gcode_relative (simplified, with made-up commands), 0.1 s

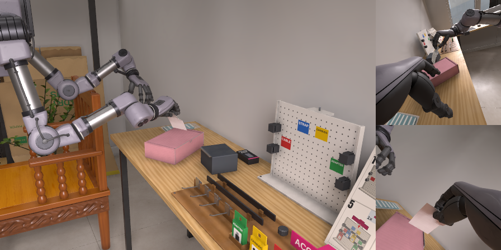R 592 -207 197, 67 36 -64, 56 31 77, 0, tips 15 41 124, 21 52 124, 5 53 125, -11 49 121, -29 50 110. L 539 70 190, -21 -26 -94, -39 91 -17, 90, tips 15 6 124, 25 -96 127, 5 -100 125, -16 -100 122, -39 -98 105. Base. Camera 32 -1437 588, 44 84 -31, 89 -46 0

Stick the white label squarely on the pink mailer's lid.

T1 G91 G1 X8.2 Y9.5 Z-6.3 A0.0 B0.0 C0.5 S0.0
